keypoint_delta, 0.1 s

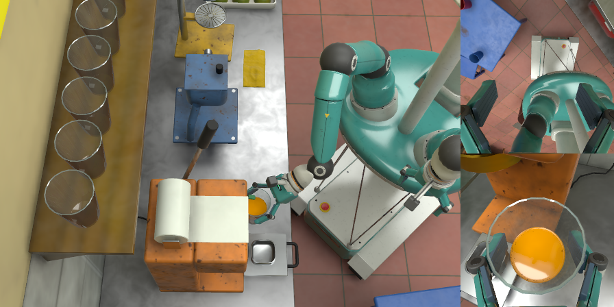R 71 1452 534, -78 54 -31, -38 -1 93, 77. L 454 1182 464, 0 100 0, -67 0 74, 96. Camera 1621, 0 90 44, 100 0 0

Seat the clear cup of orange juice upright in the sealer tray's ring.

R516499457510500493502502479 L500500500500500500500500500
